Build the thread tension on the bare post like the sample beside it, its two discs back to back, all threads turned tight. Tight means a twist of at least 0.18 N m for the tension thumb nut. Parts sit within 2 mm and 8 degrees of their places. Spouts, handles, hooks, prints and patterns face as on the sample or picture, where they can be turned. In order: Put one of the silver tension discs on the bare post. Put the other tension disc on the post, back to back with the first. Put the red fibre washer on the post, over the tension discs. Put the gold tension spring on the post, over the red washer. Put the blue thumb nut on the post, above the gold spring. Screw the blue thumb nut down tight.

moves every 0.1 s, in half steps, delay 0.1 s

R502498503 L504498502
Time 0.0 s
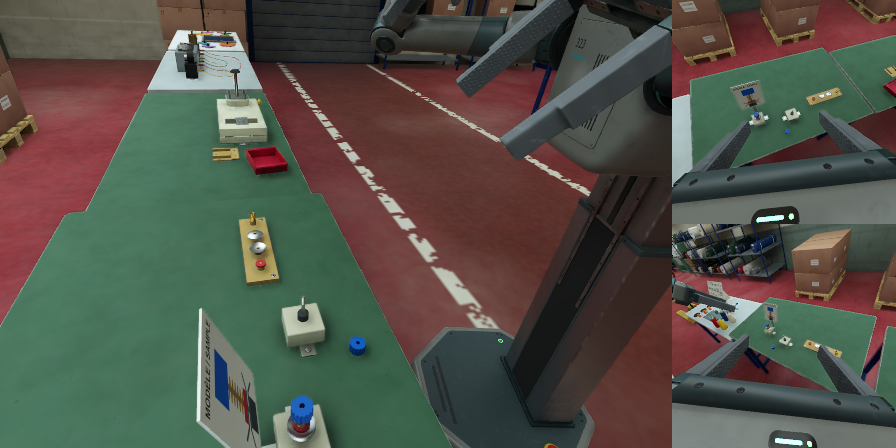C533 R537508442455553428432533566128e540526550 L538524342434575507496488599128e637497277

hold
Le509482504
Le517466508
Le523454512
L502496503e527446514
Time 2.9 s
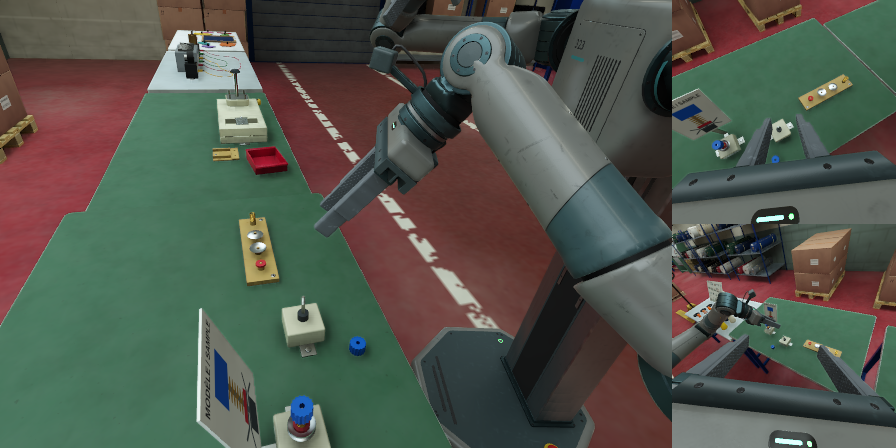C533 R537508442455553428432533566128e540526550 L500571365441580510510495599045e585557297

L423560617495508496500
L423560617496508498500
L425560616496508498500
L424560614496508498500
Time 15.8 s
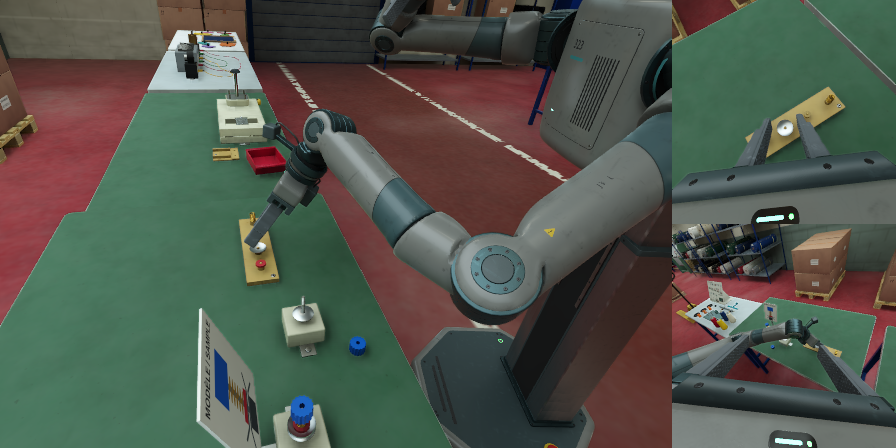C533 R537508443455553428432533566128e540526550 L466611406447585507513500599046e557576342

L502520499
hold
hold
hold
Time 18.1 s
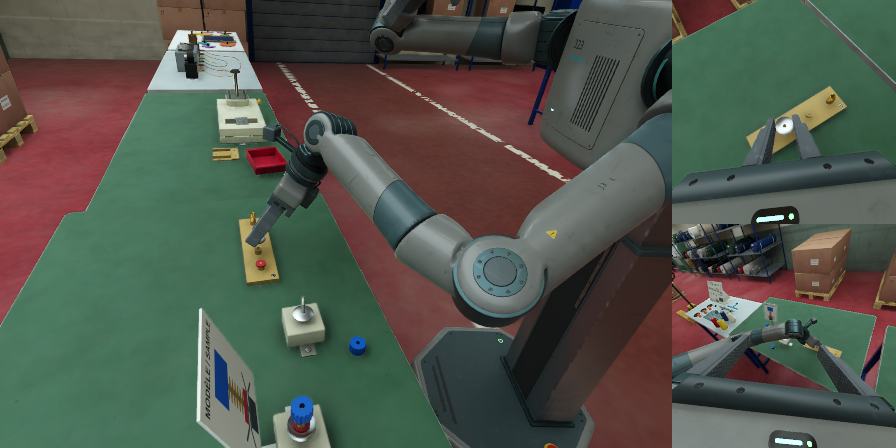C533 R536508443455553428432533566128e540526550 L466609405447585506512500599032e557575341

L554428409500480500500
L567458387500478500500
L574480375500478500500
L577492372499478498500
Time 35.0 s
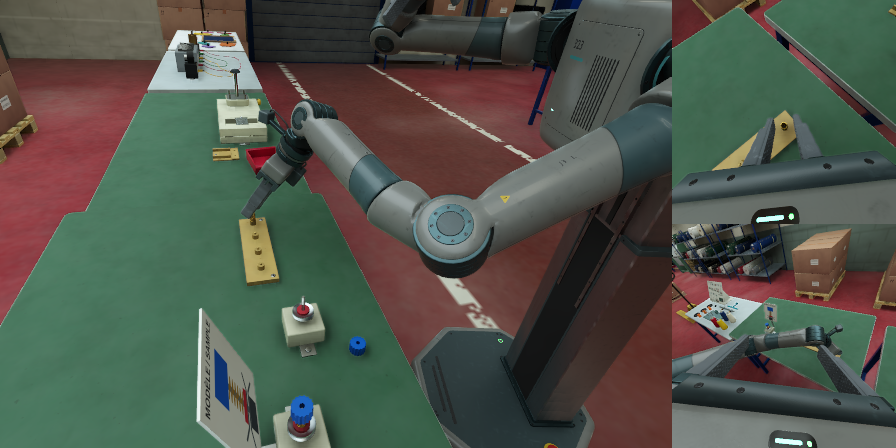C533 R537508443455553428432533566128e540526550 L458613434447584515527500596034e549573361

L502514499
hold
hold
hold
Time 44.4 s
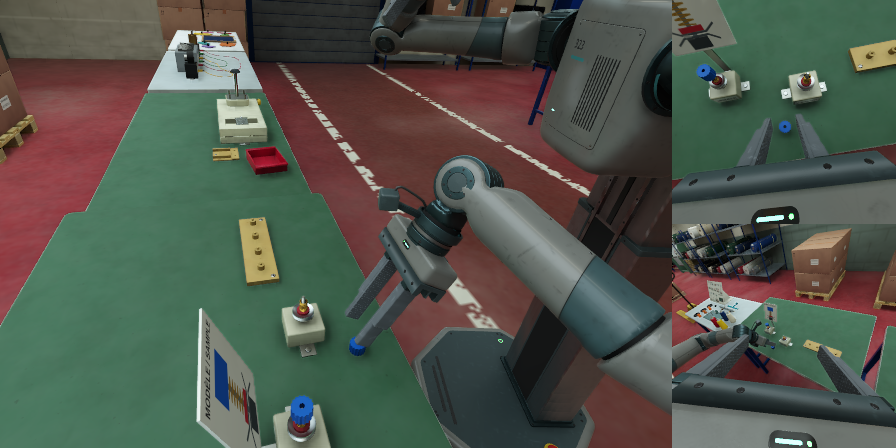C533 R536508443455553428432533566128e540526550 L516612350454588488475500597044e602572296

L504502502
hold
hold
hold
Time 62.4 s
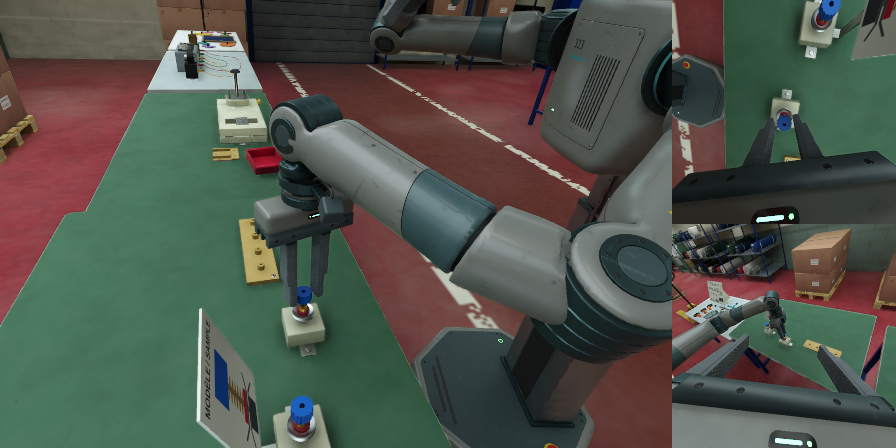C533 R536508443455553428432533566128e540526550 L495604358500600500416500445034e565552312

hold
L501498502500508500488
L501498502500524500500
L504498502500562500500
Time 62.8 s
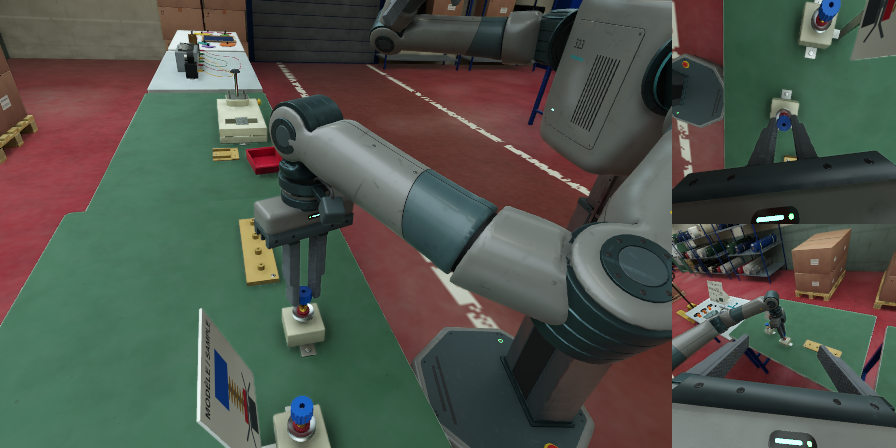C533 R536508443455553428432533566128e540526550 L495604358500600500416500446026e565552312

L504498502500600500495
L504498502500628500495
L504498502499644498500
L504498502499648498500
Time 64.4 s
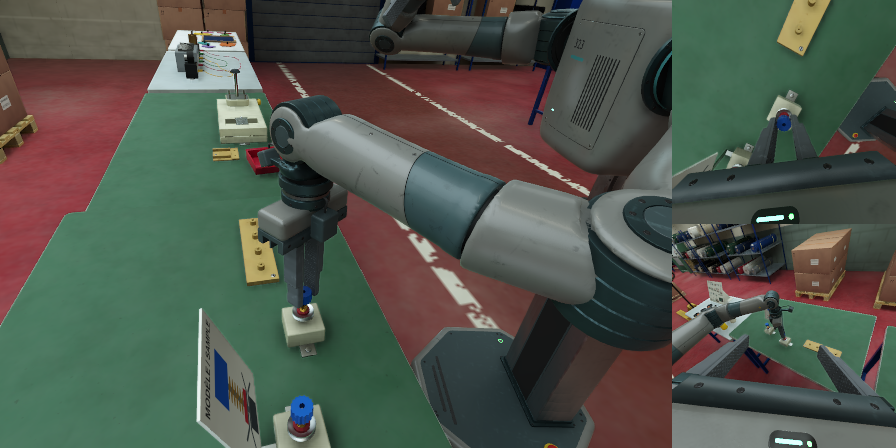C533 R537508442455553428432533566128e540526550 L495604358500600500569500572025e564542309

L504498502499652498500
L504498502499652498500
L504498502499650498500
L504498502499650498500
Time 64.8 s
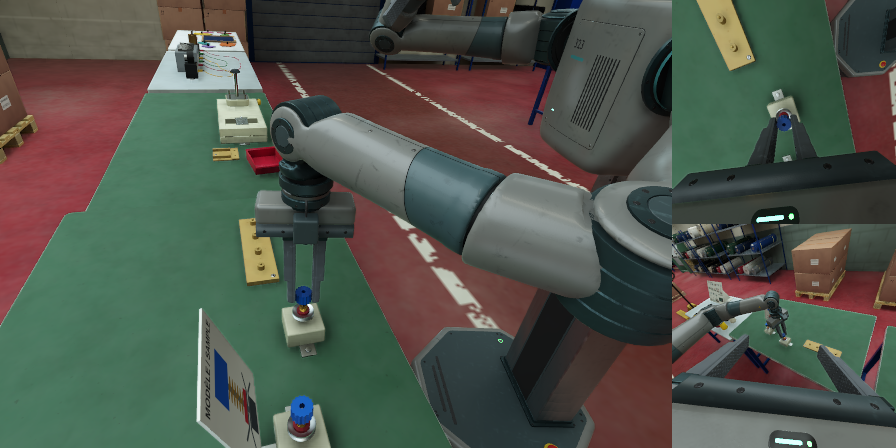C533 R537508442455553428432533566128e540526550 L495604358500600500599500490025e564540308

L504498502501650497500
L504498502499650498500
L504498502499652498500
L504498502499652498500
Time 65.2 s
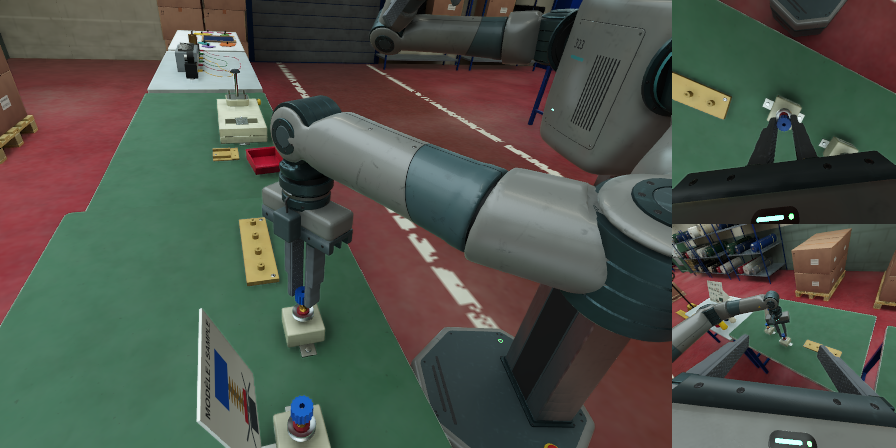C533 R537508442455553428432533566128e540526550 L495604358499600500569500428025e564538308

L504498502499652498500
L504498502499650498500
L504498502499642498500
L504498502499606498500
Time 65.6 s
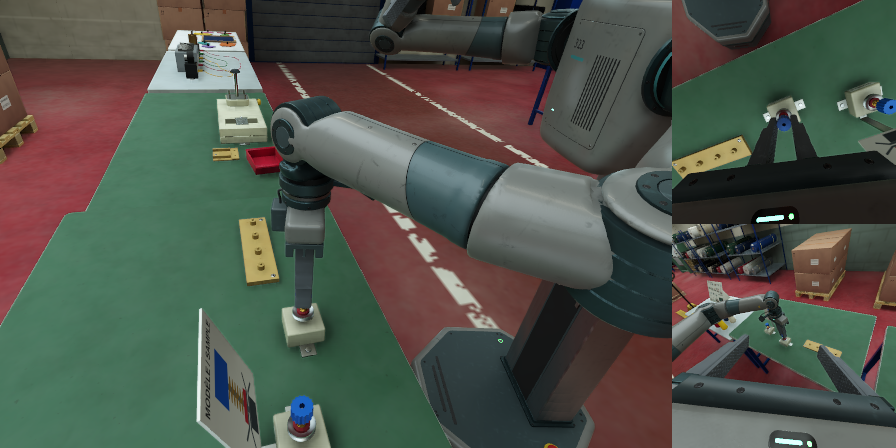C533 R536508442455553428432533566128e540526550 L495604358499600500496500400025e564537307

hold
hold
hold
hold
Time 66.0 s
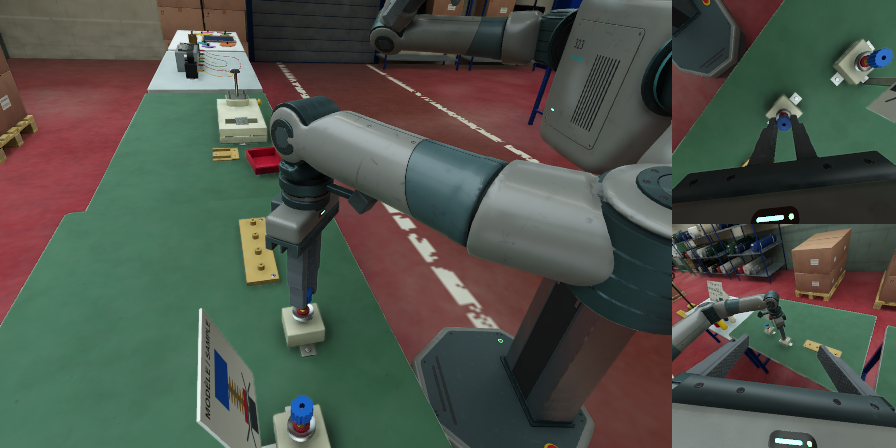C533 R536508442455553428432533566128e540526550 L495604358500600500461500408025e564536307

hold
L504498502500492500510
L504498502500476500509
L503496501500438500500
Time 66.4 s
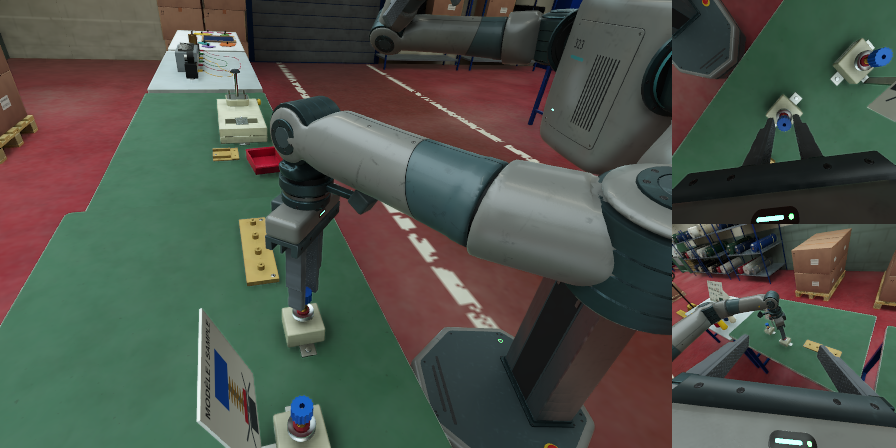C533 R537508443455553428432533566128e540526550 L495604358500600500462500408035e564536307

L500496500500400500500
L500498500500372500500
L501498502500358500500e494508509
L503498501498352501500
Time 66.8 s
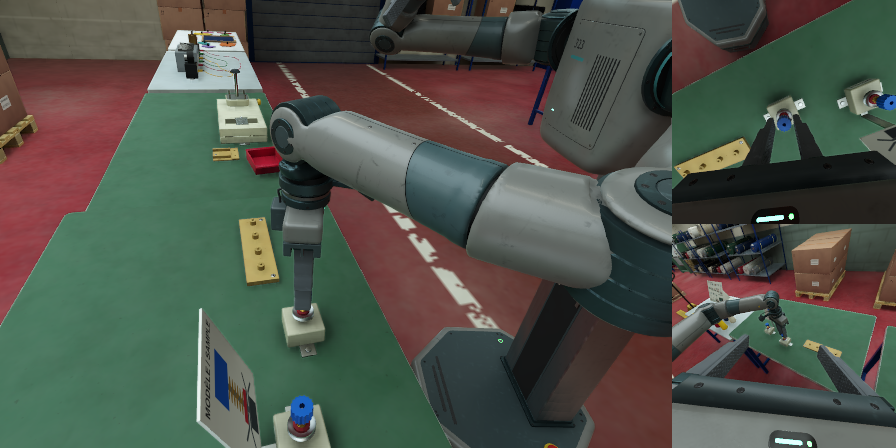C533 R537508443455553428432533566128e540526550 L495604358500600500511500401034e564537308

L503498501498350501500
L503498501500350500500
L503498501500350500500
L501496502501350502500
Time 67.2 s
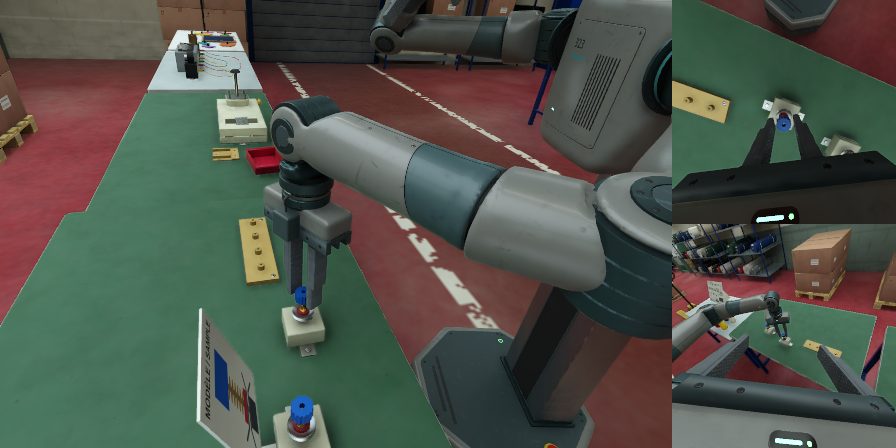C533 R537508443455553428432533566128e540526550 L495604358500600500579500438034e564538308

L503498501500350500500
L503498501498348501500
L503498501498348501500
L501498502499348503500
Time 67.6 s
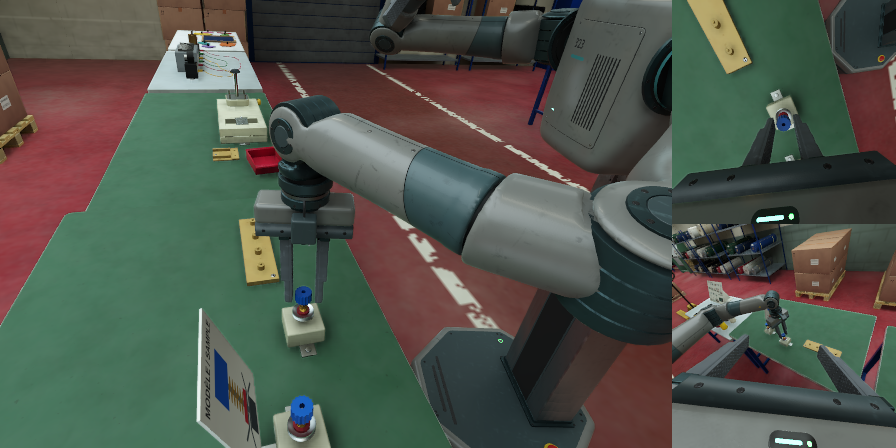C533 R537508443455553428432533566128e540526550 L495604358500600500599500514034e564540308

L502498503501350502500e499508503
L503498501501350502500
L503496501500350500500
L503496501500350500500
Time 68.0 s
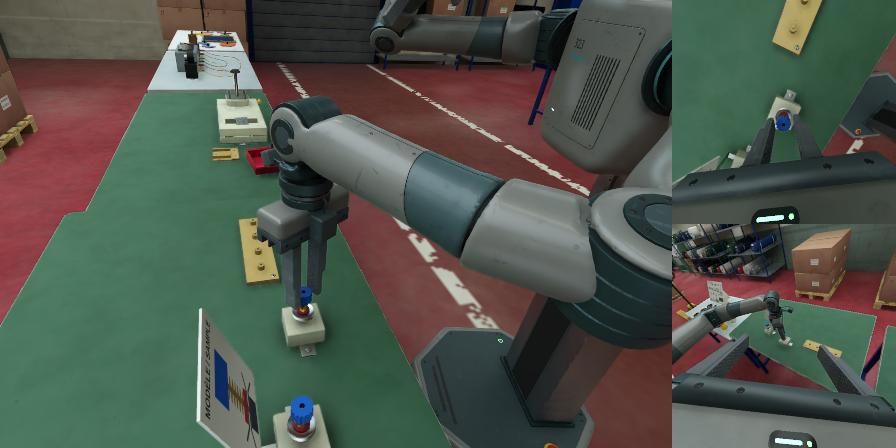C533 R537508443455553428432533566128e540526550 L495604358500600500558500581034e564542309

L501498502498350501500
L501498502498350501500
L503500501498350501500
L503498501500350500500
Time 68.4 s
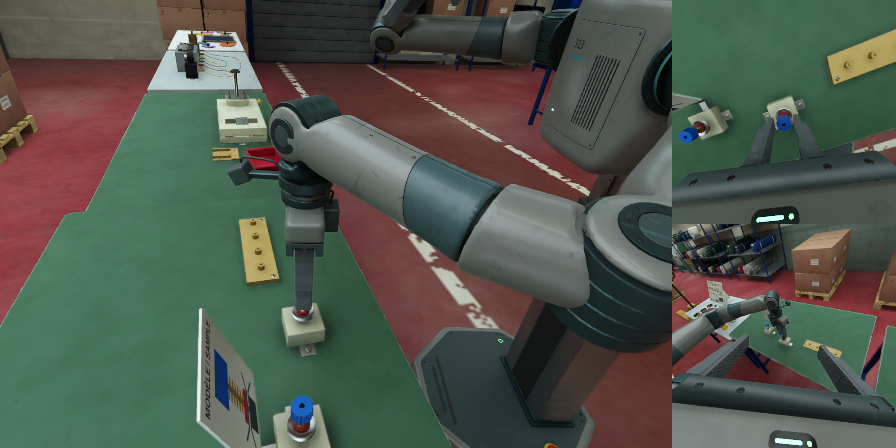C533 R537508443455553428432533566128e540526550 L495604358500600500482500598034e564544309

L503498501501350502500
L501498502499348503500
L503498501498348501500
L503496501498350501500
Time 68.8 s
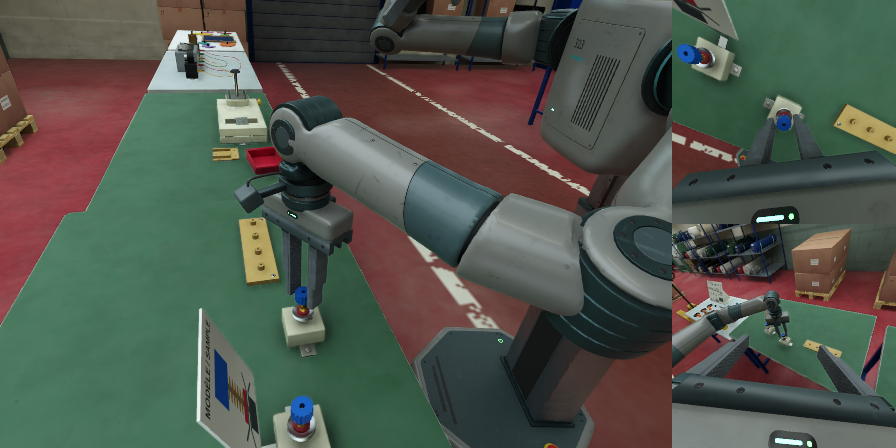C533 R537508443455553428432533566128e540526550 L495604358500600500417500555034e565547310

L503498501500350500500
L503498501500350500500
L503498501500356500500
L504498502500394500500
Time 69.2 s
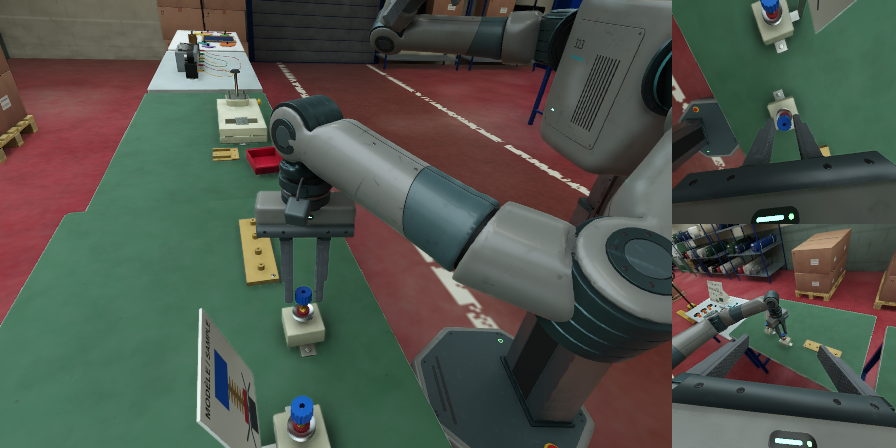C533 R537508443455553428432533566128e540526550 L495604358500600500405500469034e565551311

L501498502
L501498502500474500500
hold
hold
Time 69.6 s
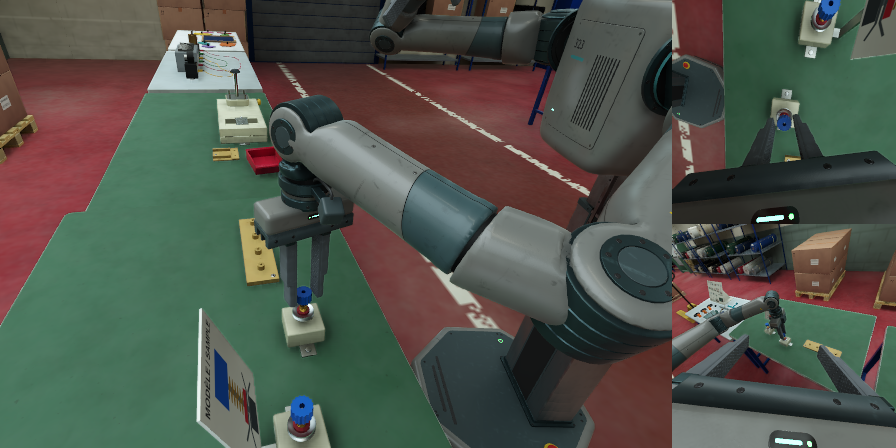C533 R537508443455553428432533566128e540526550 L495604358500600500416500445034e565552312

hold
L503498501500508500487
L503498501500524500500
L503498501500562500500
L504498502500600500500
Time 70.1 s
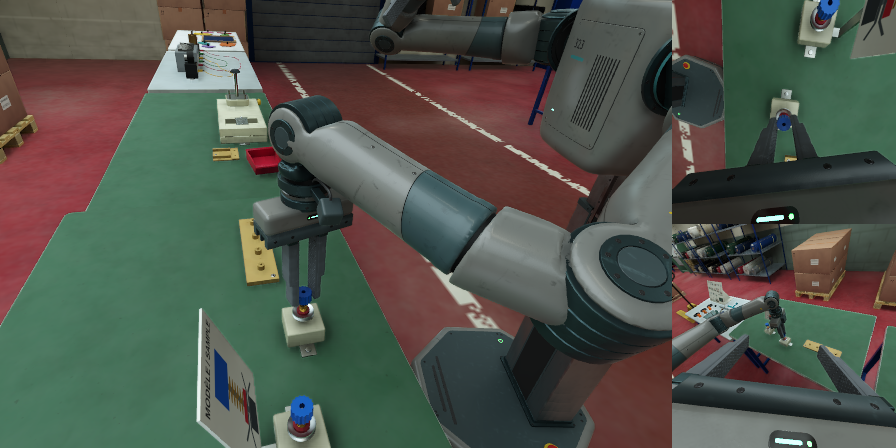C533 R536508443455553428432533566128e540526550 L495604358500600500415500448026e565552312

L504498502500628500500
L504498502500642500495
L504498502500648500500
L503498501500650500500
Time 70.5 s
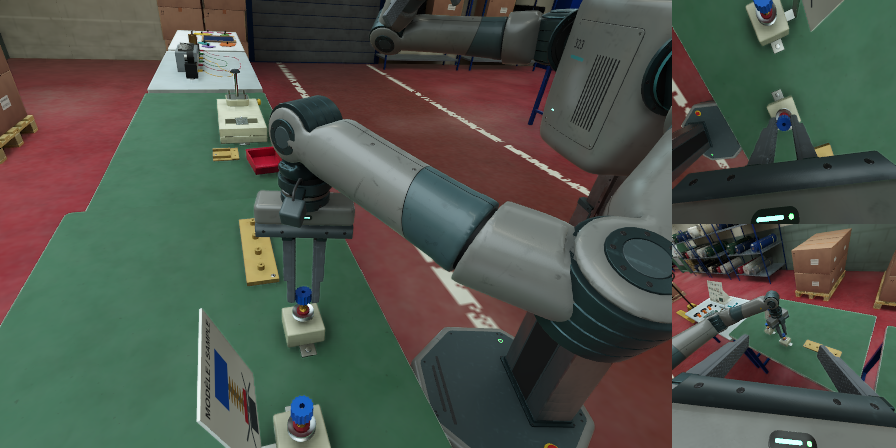C533 R537508443455553428432533566128e540526550 L495604358500600500400500503026e565550311

L503498501500650500500
L503498501500650500500
L503498501500650500500
L503498501499652498500
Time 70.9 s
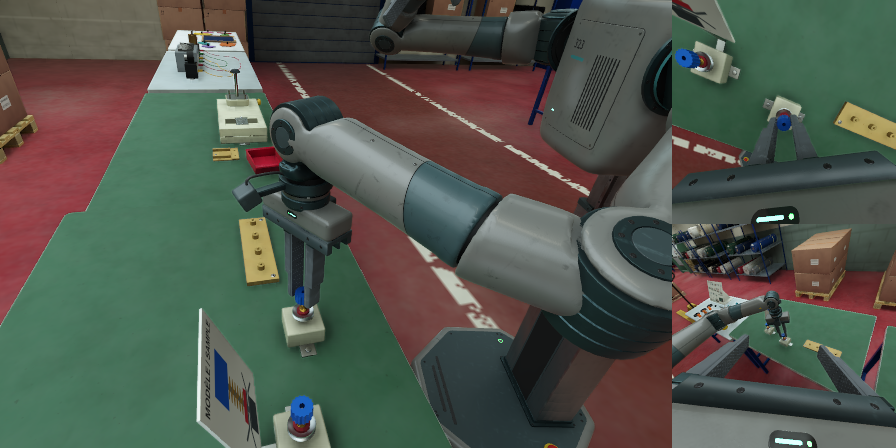C533 R537508443455553428432533566128e540526550 L495604358500600500433500574026e564547310

L503498501499652498500
L504498502499652498500
L504498502499650498500
L504498502499650498500
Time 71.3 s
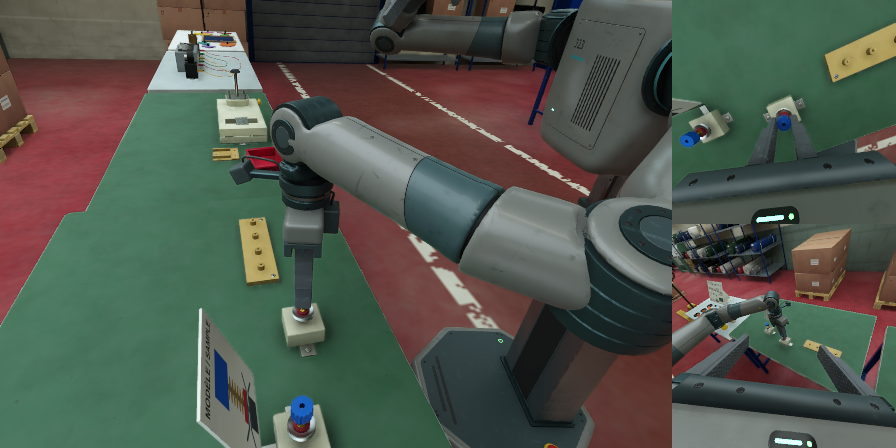C533 R537508443455553428432533566128e540526550 L495604358500600500517500599026e564543309

L504498502499650498500
L504498502499650498500
L504498502499650498500
L504498502499650498500
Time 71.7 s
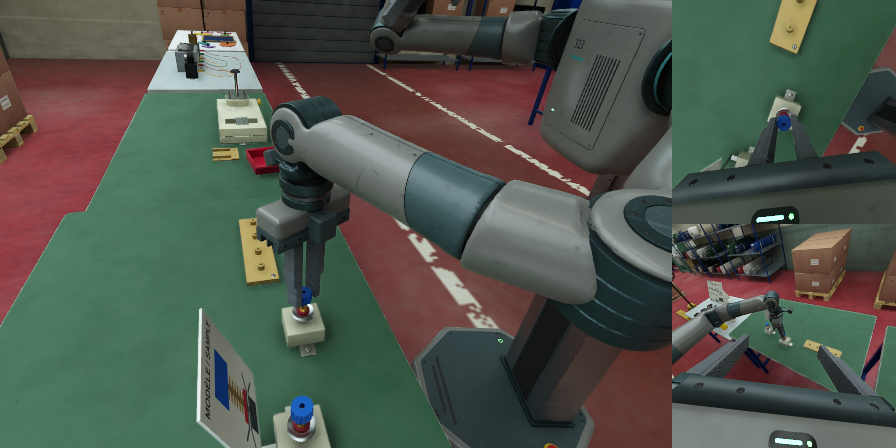C533 R536508442455553428432533566128e540526550 L495604358500600500576500565026e564542309

L504498502499652498500
L504498502499652498500
L504498502499652498500
L504498502499650498500
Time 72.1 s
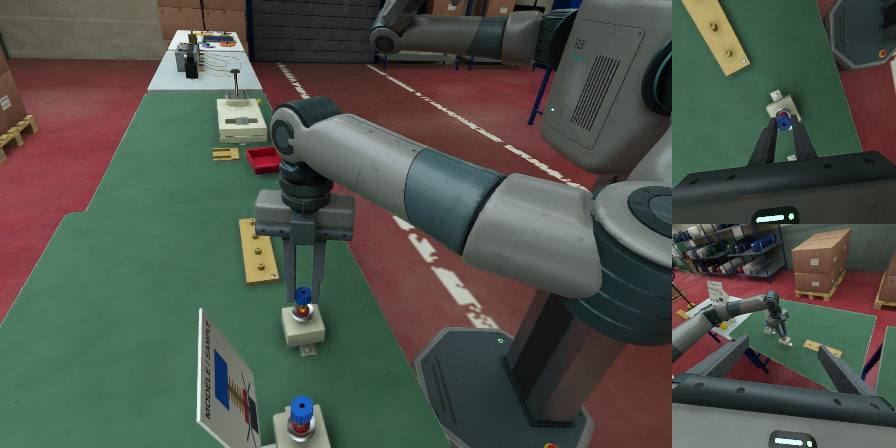C533 R537508442455553428432533566128e540526550 L495604358499600500599500490026e564540308

L504498502499650498500
L504498502499650498500
L504498502499650498500
L504498502499650498500
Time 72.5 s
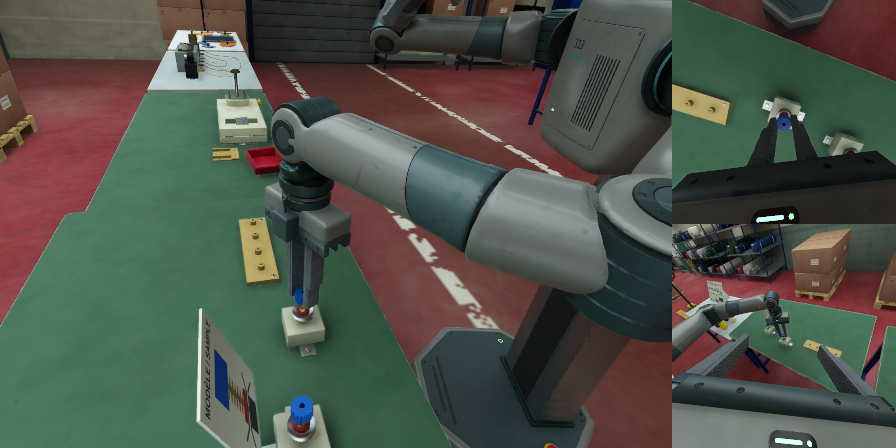C533 R537508442455553428432533566128e540526550 L495604358499600500562501421026e564538308

L504498502499650498500
L504498502499644498500
L504496502499606498500
L504496502499564498500
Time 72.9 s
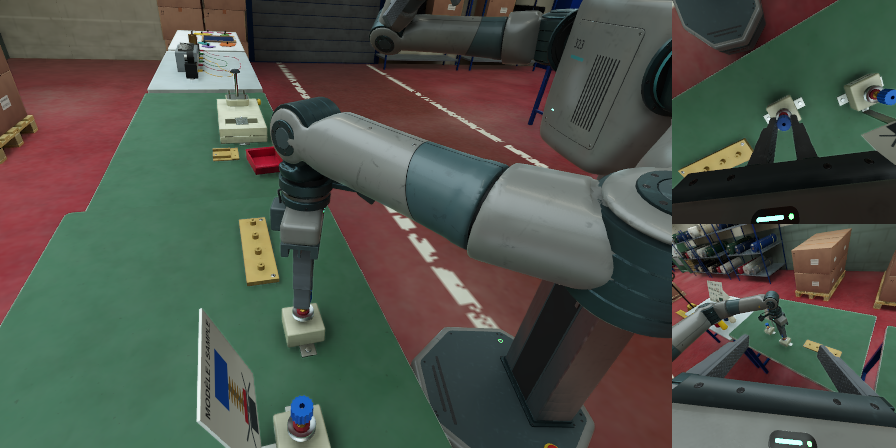C533 R536508442455553428432533566128e540526550 L495604358499600501487501401026e564536307

hold
hold
hold
hold
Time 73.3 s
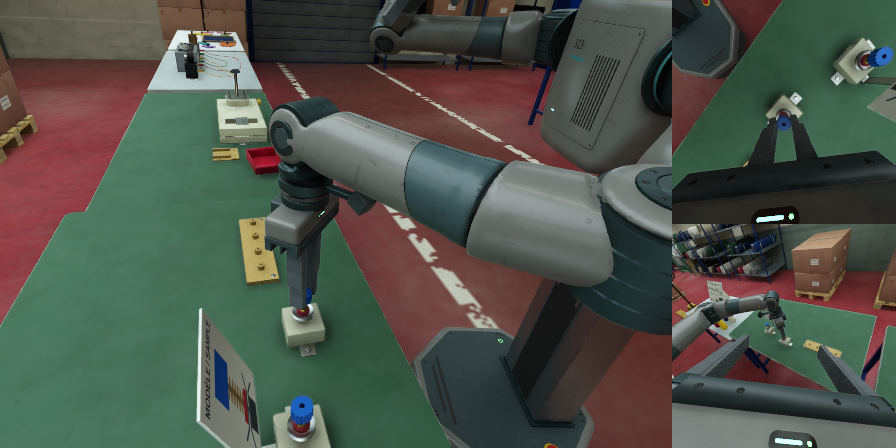C533 R536508442455553428432533566128e540526550 L495604358500600501460500408026e564536307

L504496502498490501510
L504496502498474501509
L503496501498438501500
L503498501500400500500e494502506
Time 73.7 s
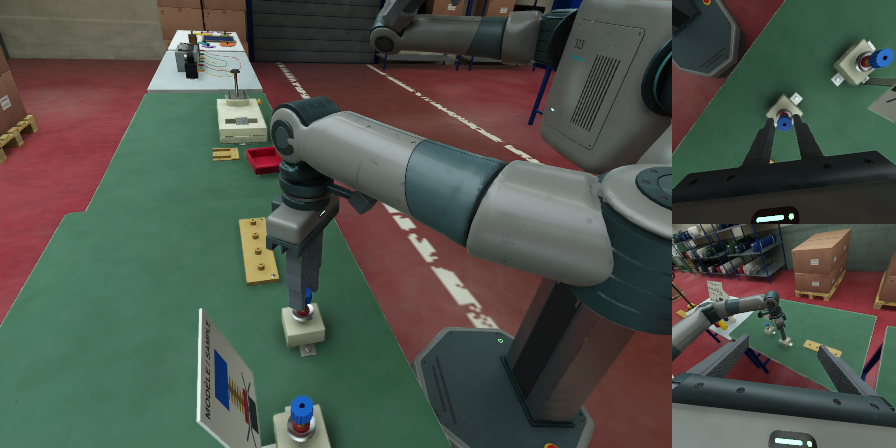C533 R537508443455553428432533566128e540526550 L495604358500600500464500407035e564536307

L500500500500372500500
L501500502500356500500
L501498502500352500500
L503498501500350500500
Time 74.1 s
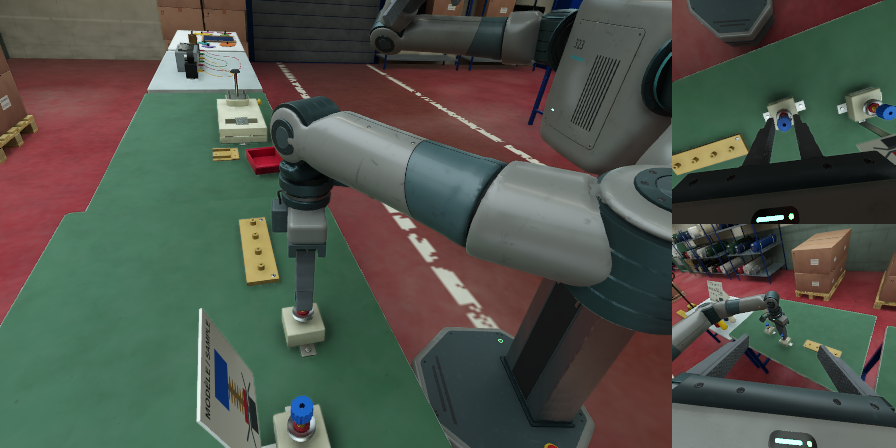C533 R536508443455553428432533566128e540526550 L495604358500600500521500402035e564536308

L503496501500350500500
L503498501500350500500
L503498501498350501500
L503498501499348503500
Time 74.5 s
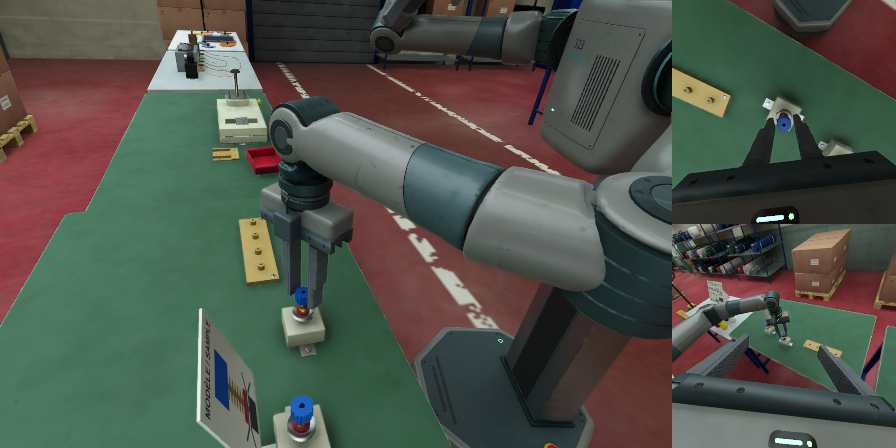C533 R537508443455553428432533566128e540526550 L495604358500600500585500447035e564538308

L503498501499348503500
L503498501501348502500
L503496501501350502500
L501498502500350500500
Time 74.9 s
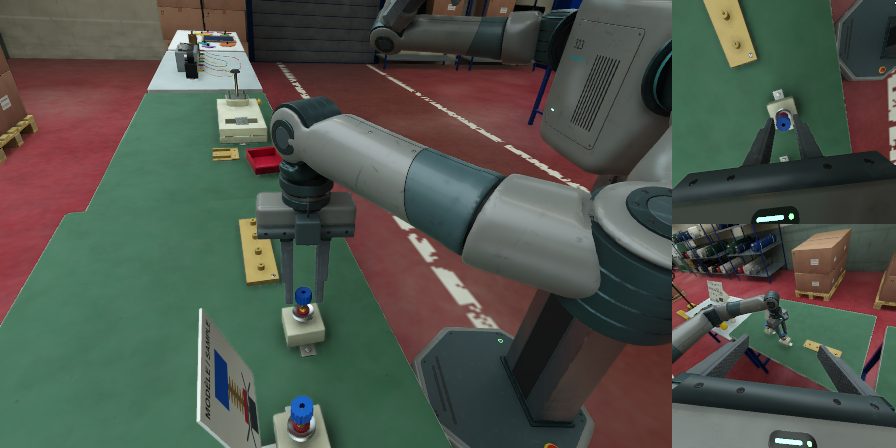C533 R537508443455553428432533566128e540526550 L495604358500600500597500525035e564540308

L501498502500350500500
L501498502500350500500
L503498501498350501500
L503498501498350501500
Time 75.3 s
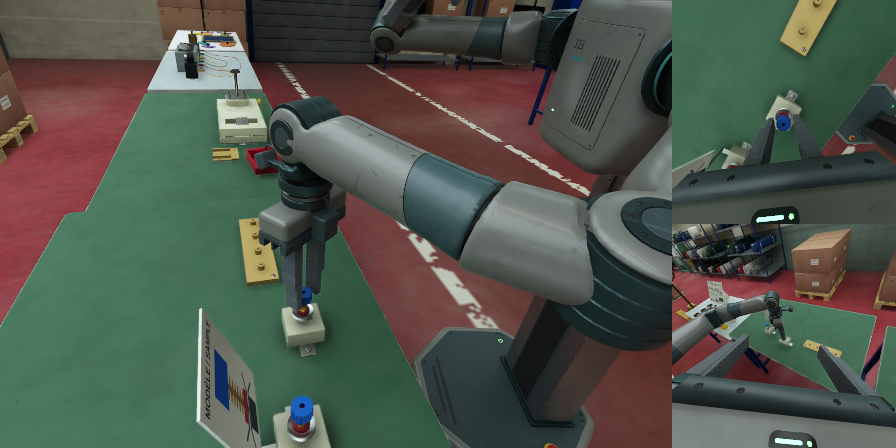C533 R536508443455553428432533566128e540526550 L495604358500600500541500591035e564543309

L503498501498350501500e499510505
L503496501500348500500
L501496502501348502500
L501498502498348501500
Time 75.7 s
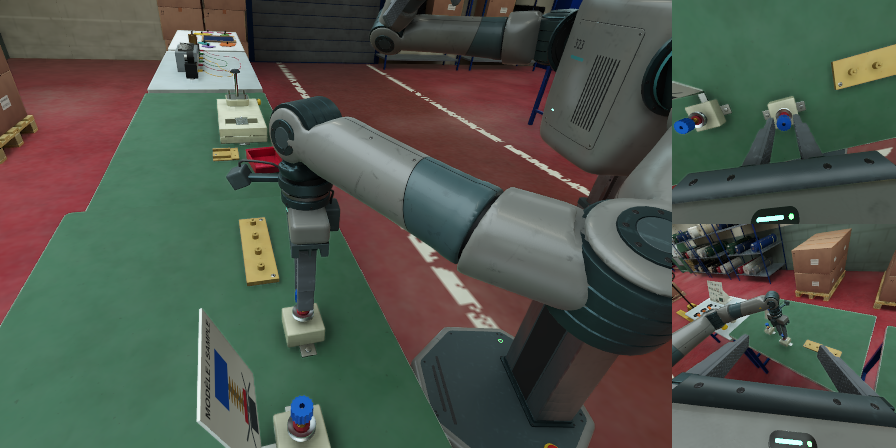C533 R537508443455553428432533566128e540526550 L495604358500600500472500596035e564545309

L501498502498350501500
L503500501498350501500
L503498501500350500500
L503498501500350500500
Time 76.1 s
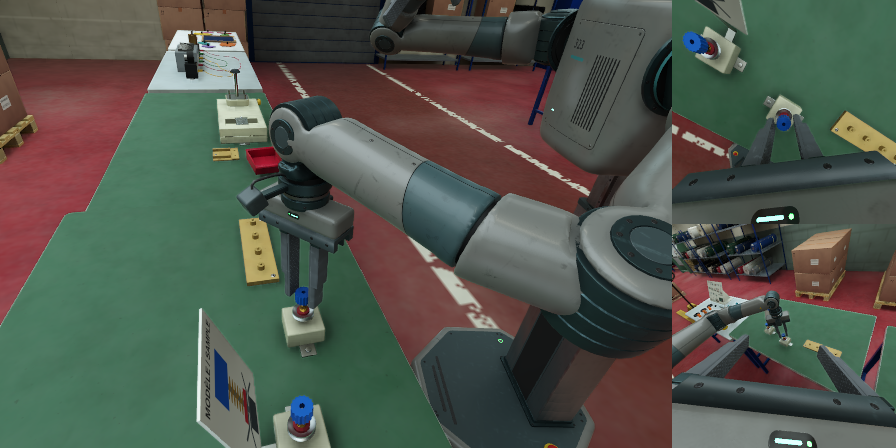C533 R537508443455553428432533566128e540526550 L495604358500600500411500546035e564547310

L503498501500350500500
L503498501498356501500
L504498502498394501500
L502498503498438501500
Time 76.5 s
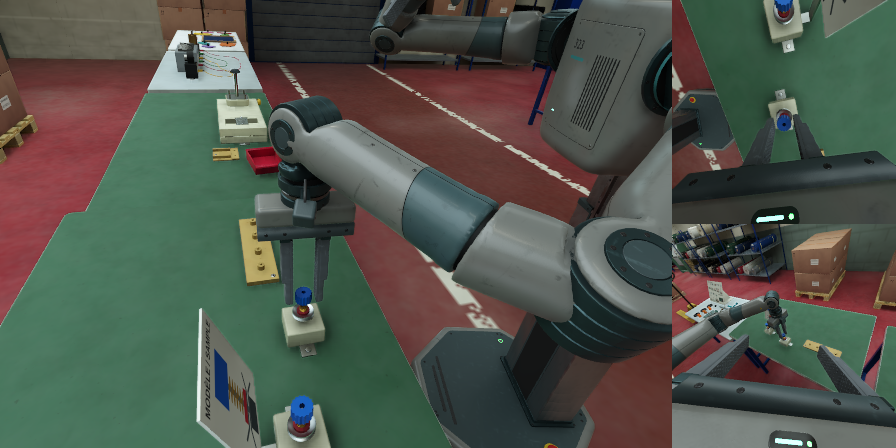C533 R537508443455553428432533566128e540526550 L495604358500600500405500469035e565551311

hold
hold
hold
hold
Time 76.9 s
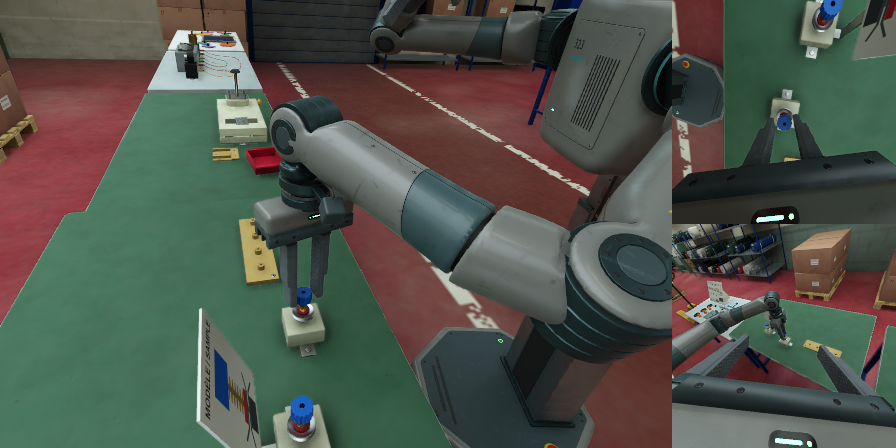C533 R537508443455553428432533566128e540526550 L495604359500600499417500445035e565552312

L503498501500508500487
L503498501500522500500
L503498501502560499500
L504498502502600499500
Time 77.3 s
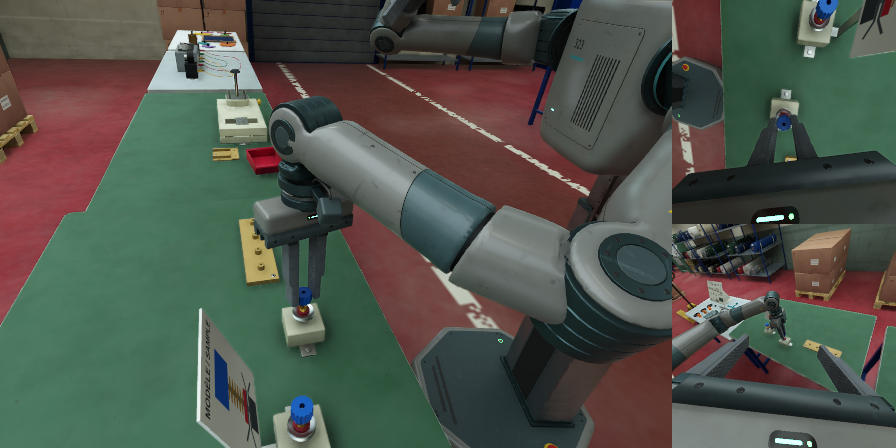C533 R536508443455553428432533566128e540526550 L495604358500600499414500449026e564552312

L503498501502630499494
L503498501500644500500
L503498501500648500500
L503498501499650498500
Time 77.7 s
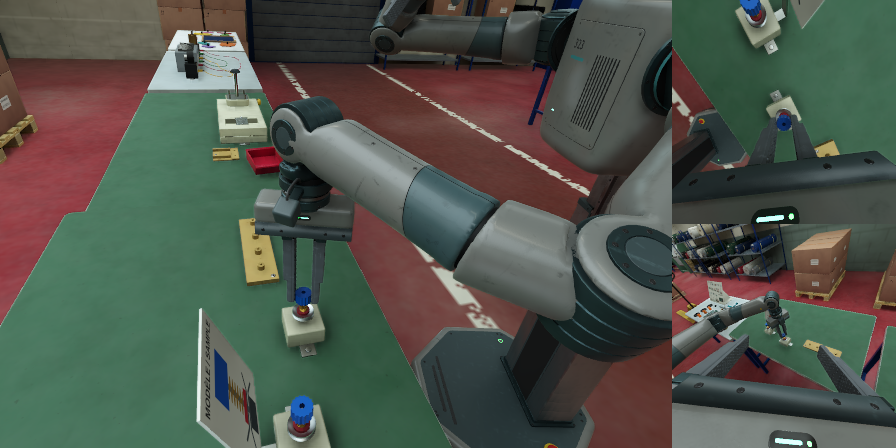C533 R537508443455553428432533566128e540526550 L495604358500600500401500513026e565549311

L503498501499650498500
L503498501499646498500
L503498501499620498500
L503498501499592498500
